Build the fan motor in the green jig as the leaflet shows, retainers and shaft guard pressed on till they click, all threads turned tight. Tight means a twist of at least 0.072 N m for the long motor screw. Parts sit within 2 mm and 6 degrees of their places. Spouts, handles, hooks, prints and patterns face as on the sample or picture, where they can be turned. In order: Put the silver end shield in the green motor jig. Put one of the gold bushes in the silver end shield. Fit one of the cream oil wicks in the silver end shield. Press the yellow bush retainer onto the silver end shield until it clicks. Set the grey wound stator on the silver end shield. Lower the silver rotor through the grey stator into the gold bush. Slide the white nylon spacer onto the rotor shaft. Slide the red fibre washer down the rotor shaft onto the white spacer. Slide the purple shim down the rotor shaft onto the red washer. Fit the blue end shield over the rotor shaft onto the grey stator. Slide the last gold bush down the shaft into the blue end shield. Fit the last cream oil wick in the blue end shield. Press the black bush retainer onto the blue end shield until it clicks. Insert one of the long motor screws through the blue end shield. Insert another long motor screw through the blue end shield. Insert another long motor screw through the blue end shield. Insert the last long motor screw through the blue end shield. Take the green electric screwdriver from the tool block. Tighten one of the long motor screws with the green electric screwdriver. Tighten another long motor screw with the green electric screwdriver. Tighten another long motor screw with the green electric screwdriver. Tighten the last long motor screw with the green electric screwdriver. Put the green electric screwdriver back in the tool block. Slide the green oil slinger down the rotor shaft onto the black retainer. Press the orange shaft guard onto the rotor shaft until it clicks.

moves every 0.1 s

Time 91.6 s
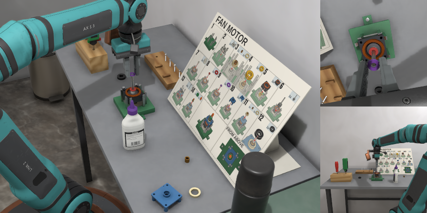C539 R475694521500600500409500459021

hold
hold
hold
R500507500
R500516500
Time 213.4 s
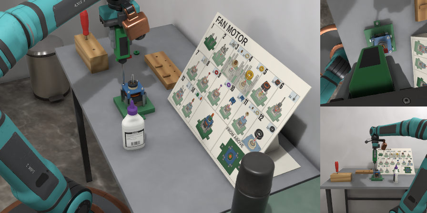C539 R468667523500600501591500541042

hold
hold
hold
hold
hold
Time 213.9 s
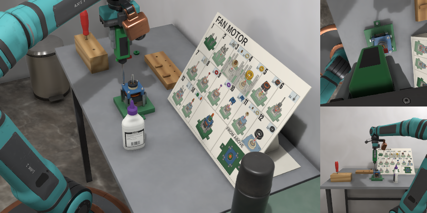C539 R468668523500600501591500541042

hold
R499503500
hold
hold
hold
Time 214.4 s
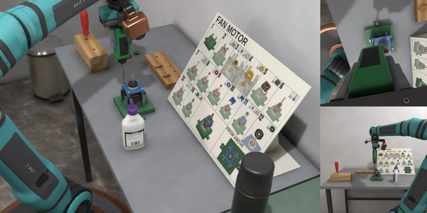C539 R467668523501600501590499543042

hold
hold
hold
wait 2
R500501499499500501500
R500499499499498501500
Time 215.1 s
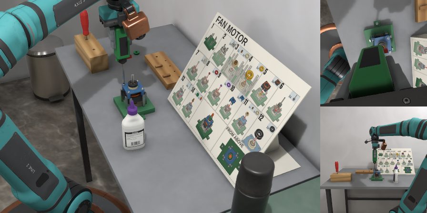C539 R468668523500600501590499543042

R499496499499497500500
R499493499
R499489499500500500500
R499486499500502500500
R498484502
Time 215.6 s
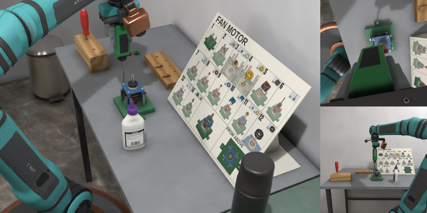C539 R468665523500600500590500544042

R495483507
R490484517
R484486528
R478489540500499500500
R473492548
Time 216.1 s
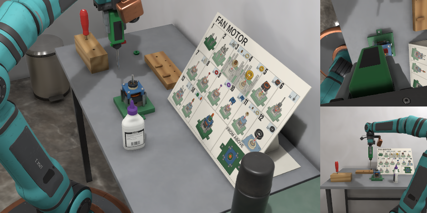C539 R463659532501600499590500543042

R471495553
R470497554501499501500
R470500554501498501500
R470501554
R470504554
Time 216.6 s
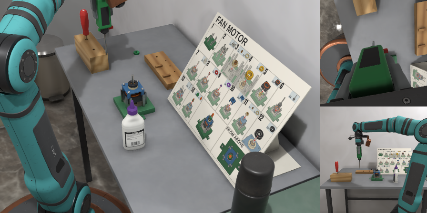C539 R449659559500600500589500545042

R470505554
R470507553500499500500
R472509551
R475512545
R479514537501499501500
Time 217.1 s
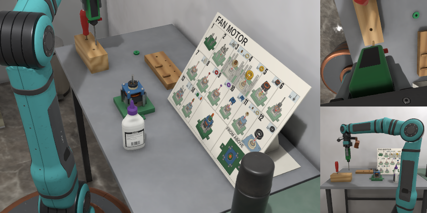C539 R437664581501600499589500546042

R486514524
R493513512
R498508503
R499503500
hold
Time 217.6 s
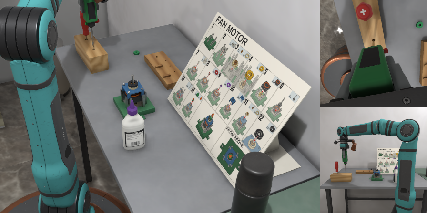C539 R435669586500600500588500547042

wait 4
R500497498
R500497497
hold
hold
hold
R500500499
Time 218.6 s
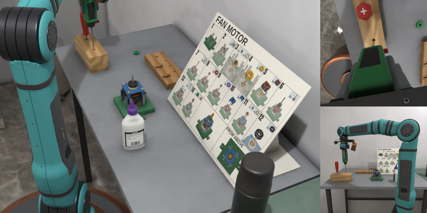C539 R435669586500600500588500547042

R500503499
R500505498
R500506498
R500505498
R500505499
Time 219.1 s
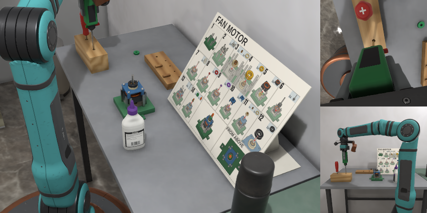C539 R435672586500600500588500547042

hold
hold
hold
hold
R500503498
R500510498
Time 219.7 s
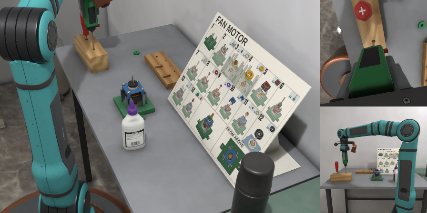C539 R435673586500600500588500547042

R500520498
R500526498
R500526499
R500523499
R500516498
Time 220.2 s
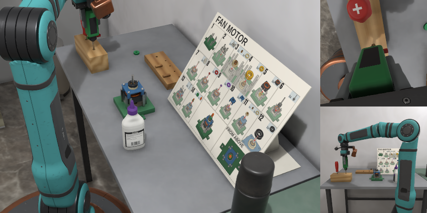C539 R435684586500600500588500547042

R500510498
R500504498
hold
hold
R500500499500500499510
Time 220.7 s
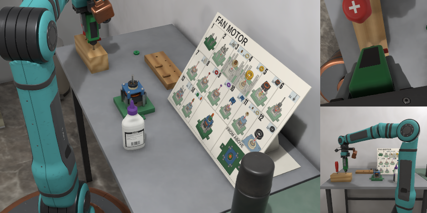C539 R435687586500600500588500547042

R500500499500500499509
hold
hold
hold
hold
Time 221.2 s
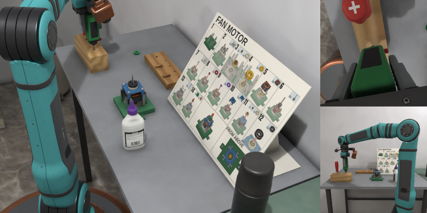C539 R435688586500600500588499547051

hold
R500491498
R500481498
R500466498
R500455499
R502450500
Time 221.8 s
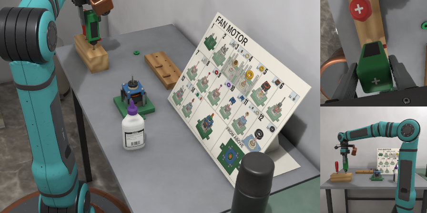C539 R435678586501600500588499547051

R506452502
R519465509
R532480517500501501492
R545499524
R551514527500502500500
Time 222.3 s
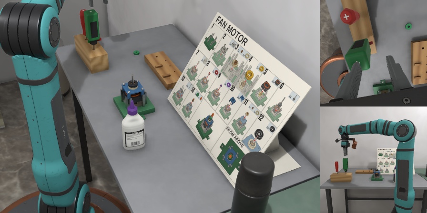C539 R444665591500600500589500546043

R552526526
R550535525500502499500
R545542523
R540548521500502500500
R533554517500502500500
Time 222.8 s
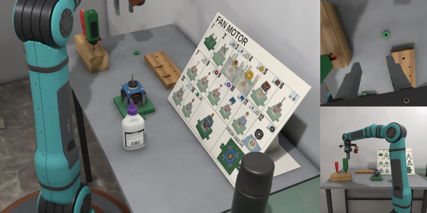C539 R466681603500600500590500544043

R527558513
R518561508500502499500
R511563504501502499500
R504559501
R501553499
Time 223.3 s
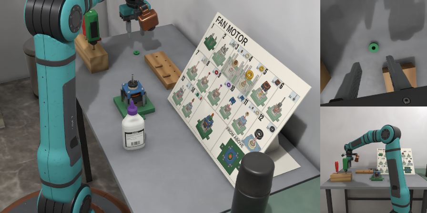C539 R474708607500600500591500542043

R500540498500501500500
R500527498
R500514498
R500505499
hold
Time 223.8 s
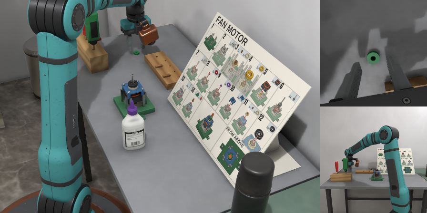C539 R474720607500600500591500541043

hold
R499504500
R499510501
R499513501
R500512500
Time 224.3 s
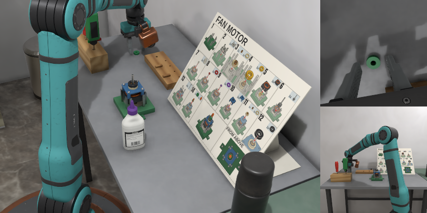C539 R474723608500600500591500541043

hold
R500502499
hold
R499499499500500500467
hold
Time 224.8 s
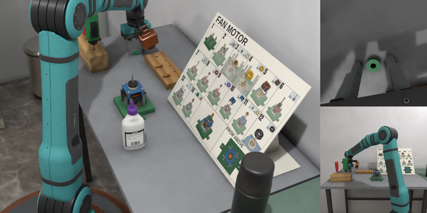C539 R474726608500600500591500541042

hold
R500498499
hold
hold
R500492497
R500485493
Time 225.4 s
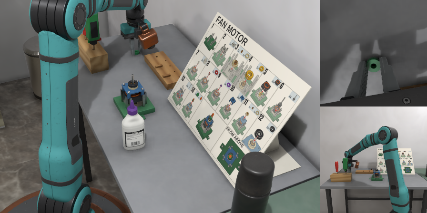C539 R473724607500600500591500541022

R500476482
R501472471
R501468459
R502466451
R502466446
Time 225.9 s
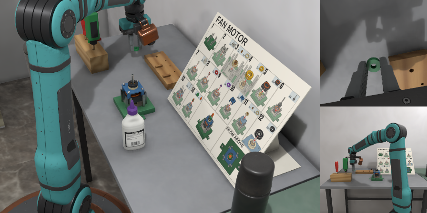C539 R474712592500600500591500541022

R501467444
R501468443
R501470442
R501470442
R502471442
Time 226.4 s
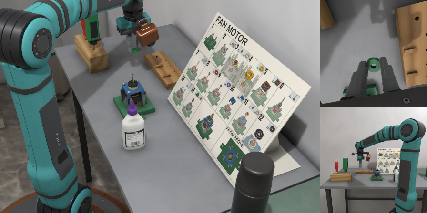C539 R474699567500600500591500541022

R501472442
R501473441
R501473441
R501475440
R501476440
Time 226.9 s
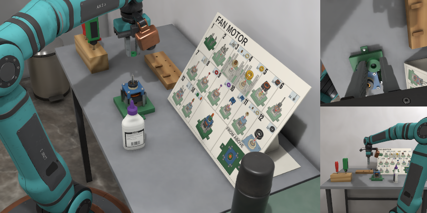C539 R475688544500600500591500541022

R501479441
R501484447
R501490455
R501498469
R500505481
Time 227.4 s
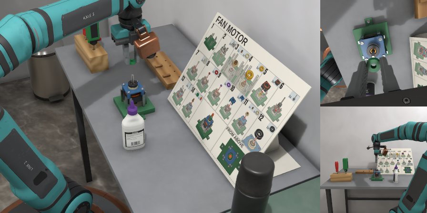C539 R475683522500600500591500541022

R499506491
hold
hold
R500500500
hold
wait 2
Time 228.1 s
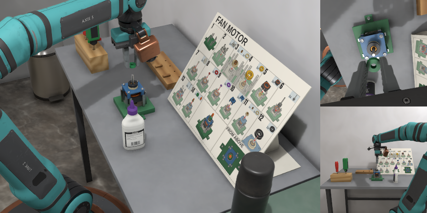C539 R475684520500600500591500541022

R499499500
hold
hold
R499500500
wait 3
R499506500
R499514500
